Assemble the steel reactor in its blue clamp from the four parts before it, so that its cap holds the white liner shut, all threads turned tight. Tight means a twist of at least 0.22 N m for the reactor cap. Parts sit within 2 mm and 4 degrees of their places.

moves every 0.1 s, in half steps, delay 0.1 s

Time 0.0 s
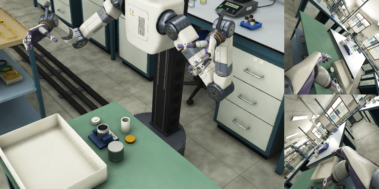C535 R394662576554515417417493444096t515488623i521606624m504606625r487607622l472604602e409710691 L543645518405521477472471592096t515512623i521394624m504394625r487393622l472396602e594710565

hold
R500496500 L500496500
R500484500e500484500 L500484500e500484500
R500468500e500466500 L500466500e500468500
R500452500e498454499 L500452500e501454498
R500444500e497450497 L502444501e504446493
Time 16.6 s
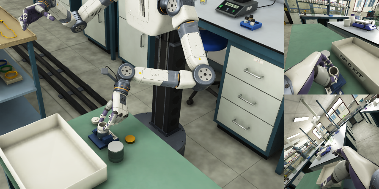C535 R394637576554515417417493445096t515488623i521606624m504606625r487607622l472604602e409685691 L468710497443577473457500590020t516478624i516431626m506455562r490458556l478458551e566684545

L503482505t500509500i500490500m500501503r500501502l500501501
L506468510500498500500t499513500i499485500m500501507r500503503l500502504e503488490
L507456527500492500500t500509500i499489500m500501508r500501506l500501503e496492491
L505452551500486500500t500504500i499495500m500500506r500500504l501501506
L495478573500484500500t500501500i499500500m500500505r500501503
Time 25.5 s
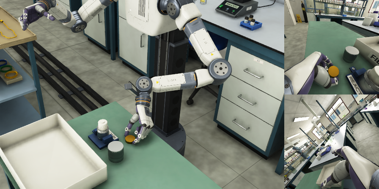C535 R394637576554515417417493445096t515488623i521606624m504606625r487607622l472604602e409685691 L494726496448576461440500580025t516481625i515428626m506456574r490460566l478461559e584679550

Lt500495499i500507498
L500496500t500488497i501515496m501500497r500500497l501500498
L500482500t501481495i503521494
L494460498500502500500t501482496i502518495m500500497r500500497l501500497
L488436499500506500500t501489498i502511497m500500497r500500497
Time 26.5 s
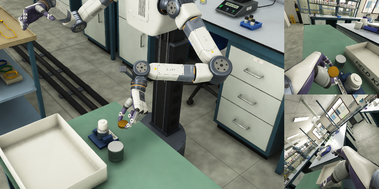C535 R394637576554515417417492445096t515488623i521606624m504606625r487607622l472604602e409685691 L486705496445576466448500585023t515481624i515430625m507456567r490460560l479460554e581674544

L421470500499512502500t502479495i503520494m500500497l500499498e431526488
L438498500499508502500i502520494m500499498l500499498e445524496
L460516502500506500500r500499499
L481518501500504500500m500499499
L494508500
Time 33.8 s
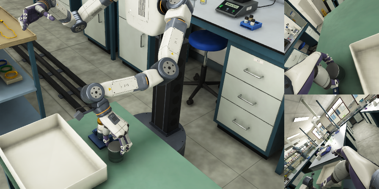C535 R394637576554515417417493445096t515488623i521606624m504606625r487607622l472604602e409685691 L481716472500600500414500551053t515487624i524419625m506419625r490460566l478461559e525672535

L500498500t502473495i499511499m500511497r500500497
L500488500t503463490i498517497m499517495r500500497l501500497
L500474500500496500500t503465491r500500497
L498454501500488500500t503463490i498521496m500521495r500500497l501499497e493474486
L492442506500480500500r500500497e497442472
L494438509500478500500r500500497l500500498e506414460
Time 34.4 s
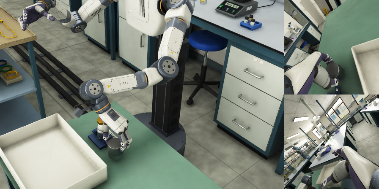C535 R394637576554515417417493444096t515488623i521606624m504606625r487607622l472604602e409685691 L480709472500600500410500544050t515485624i524421625m506421625r490460561l479460555e525666532

L496446509500478500500t503462489m500519494r500500497l500500498e508406463
L499452510502480501500e502412469
L494446517502476501500r500499498l500499498e493410478
L485438525502470501500e481400485
L478434538500468500500e475402493
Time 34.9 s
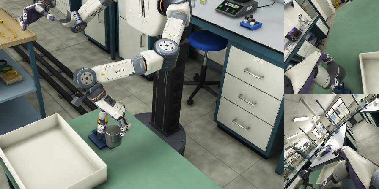C535 R394637576554515417417493444096t515488623i521606624m504606625r487607622l472604602e409685690 L478696476500600500403500524050t515485624i524421625m506421625r490459558l479459552e524642525

L473438547500466500500t502462489r499499499l500499499e471406501
Re500502500 L469452556500466500500e465424507
L466468559500464500500e464448511
L464484559502468501500r500499499e468466512
L468498552502474501500e468482510
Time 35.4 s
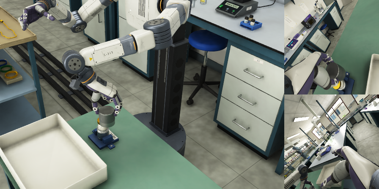C535 R394637576554515417417493445096t515488623i521606624m504606625r487607622l472604602e409685691 L470686490500600499400500493050t514485624i524421625m506421625r490458557l478458551e516625526

L475508541502480501500e475490510
L482508528502484501500e483496508
L492506516e493498504
L498502508500496500500e498498501
hold
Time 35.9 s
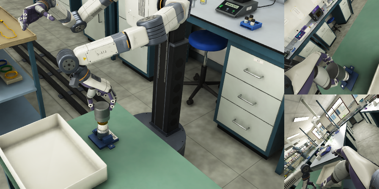C535 R394637576554515417417493445096t515488623i521606624m504606625r487607622l472604602e409685691 L466688496500600500402500482050t514486624i524421625m506421625r490458556l478458551e512624528

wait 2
L500496500
hold
L499500502
L499506504
L497512503e495500503
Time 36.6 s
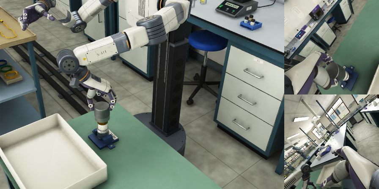C535 R394637576554515417417493445096t515488623i521606624m504606625r487607622l472604602e409685691 L466689497500600500402500481050t514486624i524421625m506421625r490458556l478458551e511624528

L498514501e493494504
L500518500e493500502
L502524501e494510500
L502530501e498514501
L500528500
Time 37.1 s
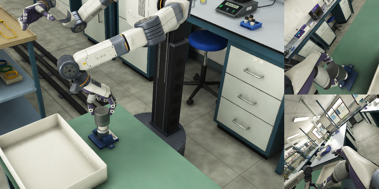C535 R394637576554515417417493445096t515488623i521606624m504606625r487607622l472604602e409685691 L466696497500600500402500481050t514486624i524421625m506421625r490458556l478458551e510626529

L499524502
L499516502
L500510500t504462489i498519497m500518495r500499500
L502506501
L499502502
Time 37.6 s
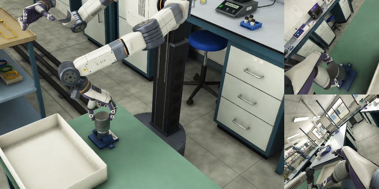C535 R394637576554515417417493444096t515488623i521606624m504606625r487607622l472604602e409685691 L466701497500600500402500481050t515486624i524421626m506421625r490457556l478458551e509629529

L499500502
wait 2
L500500500500516500500t503463489
L500500500499536502500
L501500498499566502500
L501500498500590500500e538462487
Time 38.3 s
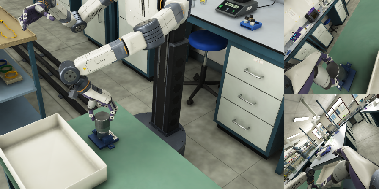C535 R394637576554515417417493444096t515488623i521606624m504606625r487607622l472604602e409685691 L466701497500600500400500499050t516485624i524421626m506421625r490457556l478458551e512626528

L501500498500604500500
L501500498499606502500
L500500500499606502500
L499500498500608500500
L499500498500606500500
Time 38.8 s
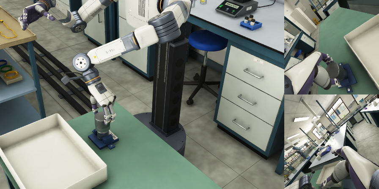C535 R394637576554515417417492444096t515488623i521606624m504606625r487607622l472604602e409685691 L466701497500600500441500581050t515485624i524421626m505421625r490457556l478458551e529619523

L498500499502606501500e604518488
L498500499501606502500t503464490i498518496m501517495
L500500500501606502500
L498500499500608500500
L498500499500604500500
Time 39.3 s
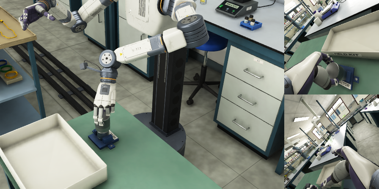C535 R395637576554515417417492444096t515488623i521606624m504606625r487607622l472604602e409685691 L466701497501600500534500594050t515486624i524421625m506421625r490457556l478458551e554622522

L500498500501590502500
L499500502501576502500
L498500501500568500500
L499498502500564500500
L500498500500562500500
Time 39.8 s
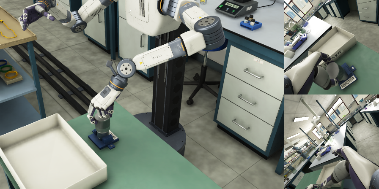C535 R394637576554515417417493445096t515488623i521606624m504606625r487607622l472604602e409685691 L466701497501600500589500547050t515486624i524421625m506421625r490457556l478458551e564623524

L498498499500562500500e502530499
Re501500498 L498498499500562500500e497546497
Re501500496 L499498502500568500500e486554496
L498498501500574500500e470552494
L499498502502584501500
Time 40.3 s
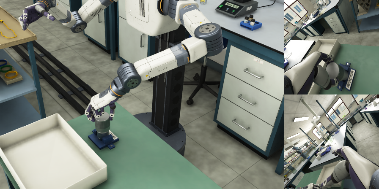C535 R394637576554515417417493445096t515488623i521606624m504606625r487607622l472604602e410685690 L466701496500600499600500490050t516486624i525421625m506421625r490457556l478458551e561634523

L499498502500596500500
L499498502500606500500
L499498502501606498500
L499498502501588498500
L499496502501548498500
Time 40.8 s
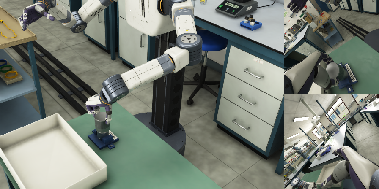C535 R394637576554515417417493445096t515488623i521606624m504606625r487607622l472604602e410685690 L466701496499600500563500422050t516486624i525421625m506421625r490457556l478458551e543640522

hold
hold
hold
Lt501470493i498514498m500514497
L500500500500498500500t500488498i499506499m500505499
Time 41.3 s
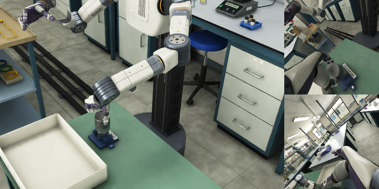C535 R394637576554515417417493445096t515488623i521606624m504606625r487607622l472604602e410685690 L466701496500600500545500411050t516486624i525421625m506421625r490457556l478458551e535640522

L500500500500494500500t500501500i500499500m500499500
L502500501498482499500t500503500i500497500m500497500
L500500500498448499500t501504500i500495500m500495500
L500500500500414500500t501508500i499491500m500492500r500502504l500500502e596488498
L504500501500396500500t500506500i499495500m500496500r500501503l500501503
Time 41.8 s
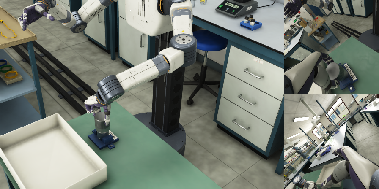C535 R394637576554515417417493444096t515488623i521606624m504606625r487607622l472604602e410686690 L466701496501600499573499432062t516492624i525415625m506415625r490458557l478458552e547639522

L504500501499394502500t499502500i499499500r500503504
L502500501499404502500t499498500r500501505l501502505
L500500500499418502500
L498500499499424502500t500498500r500499503l500500503e537476508
L499500502499428502500r500500502l500500502
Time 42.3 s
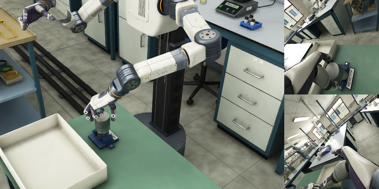C535 R394637576554515417417493444096t515488623i521606624m504606625r487607622l472604602e410685690 L466701496501600500600499508065t515493624i524414625m506414625r490460564l479460558e565634524

L499500502500430500500r500500502
L499500502500430500500
L498500499500424500500
L499500498499422502500
L499500498499414502500
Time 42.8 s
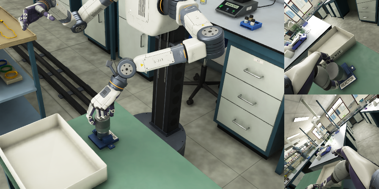C535 R394637576554515417417493445096t515488623i521606624m504606625r487607622l472604602e410685690 L466701497500600500574500567064t515493624i524414625m506414625r490460566l478461559e565633524

L501500498500404500500
L500500500501396498500
L498500499501394498500e410512489
L498502499501392498500
L500500500501392498500e397512498
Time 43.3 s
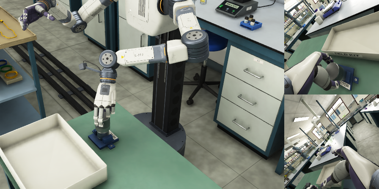C535 R394637576554515417417493445096t515488623i521606624m504606625r487607622l472604602e410685690 L466701496499600500491499600064t515493624i524414625m506414625r490460566l478461559e547637522

L501502502501392498500
L500500500501392498500
L499502502503392497500e412512514
L499502504503394497500e411490516
L499500502501394498500e415468517
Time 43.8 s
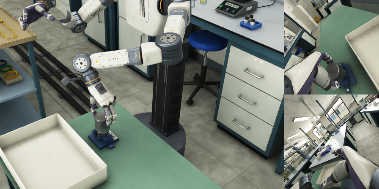C535 R394637576554515417417493445096t515488623i521606624m504606625r487607622l472604602e410685690 L466701496499600500413499549064t515493624i524414625m506414625r490460566l478461559e524639524

L501500502501392498500e425464520
L500498500500412500500e440470517
L498496499500454500500
hold
hold
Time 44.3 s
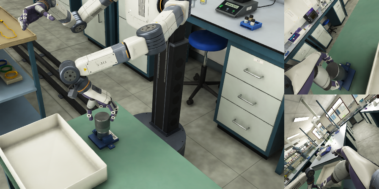C535 R394637576554515417417493445096t515488623i521606624m504606625r487607622l472604602e410685690 L466701497500600500400500491064t515493624i524414625m506414625r490460566l478461559e512633528

hold
Lt500495500i500505500m500505500
Lt500488500i500512500m500512500
L501500498500502500500t500488500i500512500m500512500e496488501
L501500498500510500500t500499500i500501500m500500499e500482500
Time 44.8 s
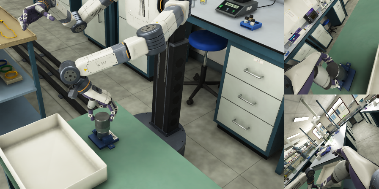C535 R394637576554515417417493444096t515488623i521606624m504606625r487607622l472604602e410685690 L466701497500600500400500492052t515487625i524420626m506420626r490460566l478461559e512632528

L498500499500546500500t501485498i499505499m500505498r500500498l501500499e517478492
L498500499500584500500t502470494i499512498m500512497r500500497l501500497
L499500498500604500500t503464491i498517497m500517496r500500497
L501498498499606502500t502466491r500500497l500500497e560466483
L501498498500606500500t504463489i498521496m500521494r500500497
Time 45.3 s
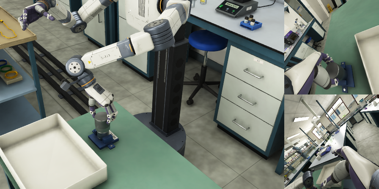C535 R394637576554515417417492444096t515488623i521606624m504606625r487607622l472604602e410685690 L466701497500600500419500558050t515485624i523420625m506420625r490460562l479461556e522625524

L501498498500606500500r500500497l500499498
L501498498500608500500m500520495r500500497l501499498
L501498498499608502500
L498498499499606502500r500499497l500499498
L498498499500606500500e592496503
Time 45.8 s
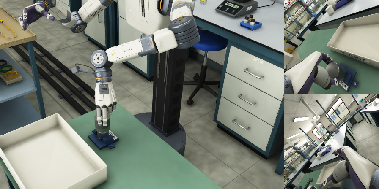C535 R394637576554515417417492444096t515488623i521606624m504606625r487607622l472604602e410686690 L466701497500600500503500600050t515486625i524421625m506421625r490459558l479459553e545623522

L498498499502608501500
L498498499502606501500t503462489r499499499l500499499
L498498499499592502500e553498510
L499498502499576502500
L499498502502568501500r500499499
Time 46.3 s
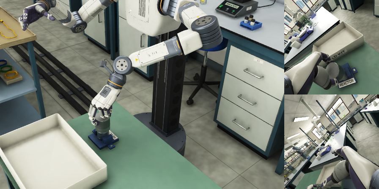C535 R394637576554515417417493445096t515488623i521606624m504606625r487607622l472604602e409686690 L466701497501600500578500562050t515486625i524421625m506421625r490458556l478458551e562622523

L498498499502564501500
L500498500500560500500e508520500
L500498500500560500500e508534500
Re501502498 L498498499500562500500e501542498
Re502502499 L498498501500568500500e488550497
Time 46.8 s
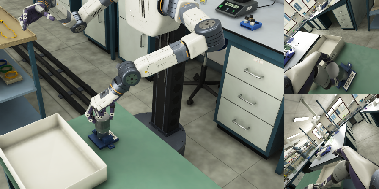C535 R394637576554515417417493445096t515488623i521606624m504606625r487607622l472604602e409686690 L466702496501600500599499511050t516486625i524421625m506421625r490457556l478458551e563628523

Re498494506 L498498501500574500500e476554496
L499498502500582500500
L499498502500594500500
L499498502500606500500
L499498502500610500500
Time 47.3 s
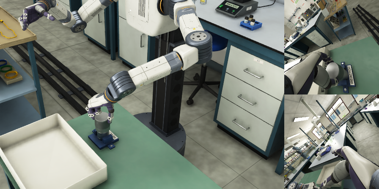C535 R394637576554515417417493445096t515488623i521606624m504606625r487607622l472604602e409685691 L466702496500600499578500438050t516486625i524421625m506421625r490457556l478458551e550638522

L499498502501594498500
L499496502501552498500
L499496502501518498500
Lt500462489m500518495r500499500
hold
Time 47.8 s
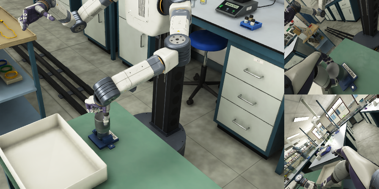C535 R394637576554515417417493444096t515488623i521606624m504606625r487607622l472604602e409685691 L466702496499600500545500411050t516486625i524421625m506421625r490457556l478458551e536640522

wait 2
Lt500476495i499512498m500511497
L500498500500498500500t500496500i500502500m500502500
L500498500500494500500t500502500i500498500m500498500
L500500500500482500500t500503500i500496500m500496500
L500502500500448500500t500508499i499492500m500493500r500501501l500501501
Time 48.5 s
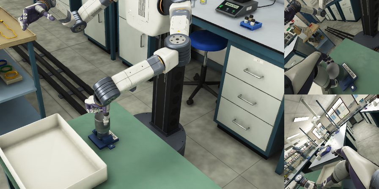C535 R394637576554515417417493445096t515488623i521606624m504606625r487607622l472604602e409685691 L466701497500600500548500412054t515489625i525419625m506419625r490457556l478458551e537640522

L502502501501414498500i499492500r500500503l500500503e599488501
L504500499500396500500t500504500i499498500m500497500r500501504l500501504
L504498501499396502500t500499500i500501500r500503505l501502506
L501500502499408502500m500501500r500503504l501503504
L498500501499418502500t500498500r500502504l500500502e550474507
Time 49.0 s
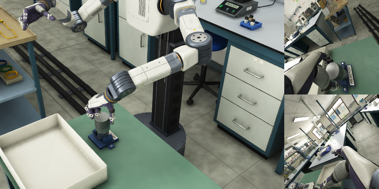C535 R395637576554515417417492444096t515488623i521606624m504606625r487607622l472604602e409685691 L466702496501600500596499472066t515494624i524414625m506413625r490460561l478460557e561637523

L498502499500424500500r500500502l500500502
L500500500500428500500r500500502
L501500502500432500500
L501500502500434500500r500499502
L500500500500428500500
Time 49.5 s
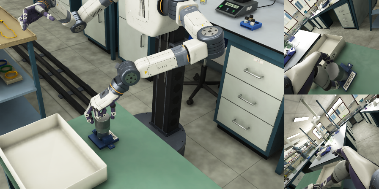C535 R394637576554515417417492444096t515488623i521606624m504606625r487607622l472604602e409685690 L466702497501600500593499537064t515493624i524414625m506414626r490460565l478461559e566632524

L499500498499422502500
L499500498499416502500
L498500499500408500500
L498500499501398498500
L498500499499394498500
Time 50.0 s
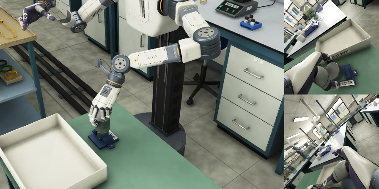C535 R394637576554515417417492445096t515488623i521606624m504606625r487607622l472604602e409685690 L466702497499600501543499591064t515493624i524414625m506414626r490460566l478461559e557635522

L498500499499392498500
L500502500501390498500e403510498
L500502500501392498500
L499500502501392498500
L501502502502392499500e410522514
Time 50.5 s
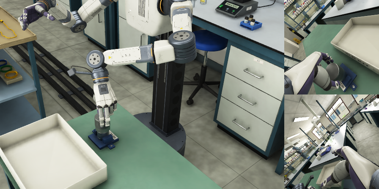C535 R394637576554515417417493445096t515488623i521606624m504606625r487607622l472604602e409685691 L466701496499600499449500586064t515493624i524414625m506414626r490460566l478461559e533639523

L501502502503394497500e417494516
L501504502503392497500e417472518
L499500502501392498500e418462520
L498496501500406500500e439472519
L498496499500446500500
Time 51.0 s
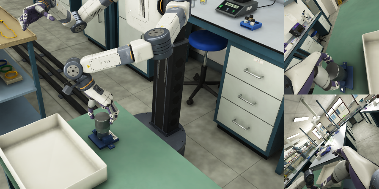C535 R394637576554515417417493445096t515488623i521606624m504606625r487607622l472604602e409685691 L466702497500600500400500506064t515493624i524414625m506414626r490460566l478461559e513634527

L502500501500482500500
L502500501
hold
Lt500497500i500502500m500503500
Lt500487500i500512500m500512500e494490500
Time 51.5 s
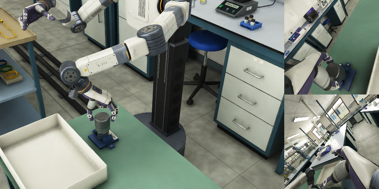C535 R394637576554515417417492445096t515488623i521606624m504606625r487607622l472604602e409686690 L466701497500600500400500491064t515493624i524414625m506414626r490460566l478461559e512634528

Lm500512500
L500500500500502500500t500498500i500503500m500501499
L498500499500504500500t501486498i499505499m500506497r500500498l501500499e498490501
L499500498500534500500t502471494i498511498m500513496r500500497l501500497e512476495
L499498498500574500500t502463490i498516497m500517495r500500497
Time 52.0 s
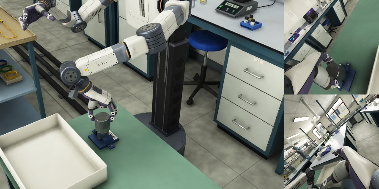C535 R394637576554515417417493445096t515488623i521606624m504606625r487607622l472604602e409685691 L466702497500600500400500495052t516486624i524420625m506420625r490459565l479461559e512630528

L501498498500600500500t502466491i498517497m500518495r500500497l500500497
L501498498500606500500t503464490i498520497m500521495r500500497
L501498498500608500500r500500497l500500498
L500498500500608500500t504463490r500500497l501499498
L500498500500606500500
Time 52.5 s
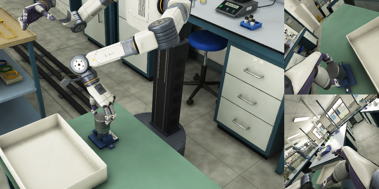C535 R394637576554515417417492444096t515488623i521606624m504606625r487607622l472604602e409685691 L466702497500600500428500569050t515486624i523421625m505421625r490460561l479460555e525625524

L500498500502606501500t504462489r500499497l500499498e589482492
L498498499502606501500
L498498499499608502500
L500498500499608502500t503462489r499499499l500499499e596500506
L500498500502608501500
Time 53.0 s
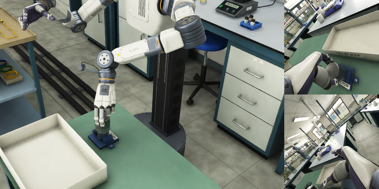C535 R394637576554515417417493444096t515488623i521606624m504606625r487607622l472604602e409685691 L466702497501600500526500596050t515486624i523421626m505421625r490459557l479459552e553622522

L498498499500596500500
L499498502499580502500r500499499l500500499e537498508
L499498502502568501500
L498498499502564501500
L498498499502560501500
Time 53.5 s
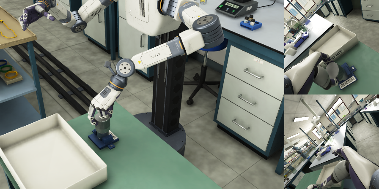C535 R394637576554515417417493445096t515488623i521606624m504606625r487607622l472604602e409685691 L466702497501600500586499551050t515486624i523421626m505421625r490458556l478458551e562622524

L500498500500558500500e508526500
L498498499500556500500e505544497
Re501496502 L500498500500562500500e499550498
L499498502500572500500e484552498
L498498501500578500500t501462489i499518496m500518494e468554496
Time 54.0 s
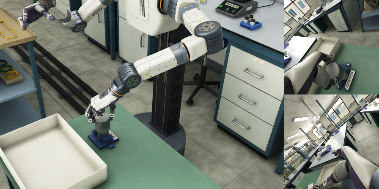C535 R394637576554515417417493445096t515488623i521606624m504606625r487607622l472604602e409685691 L466702496500600500600500499050t516486624i524421626m506421625r490457556l478458551e562632523

L498498501500588500500
L499498502500600500500
L499498502501606498500
L499498502501606498500
L499496502501574498500
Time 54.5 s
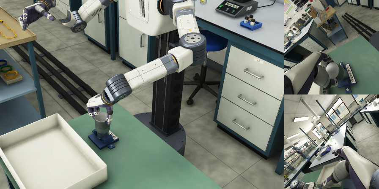C535 R394637576554515417417493445096t515488623i521606624m504606625r487607622l472604602e409685691 L466702496500600500565500424050t515486624i525421625m506421625r490457556l478458551e541640522

L499496502501534498500
hold
hold
hold
hold
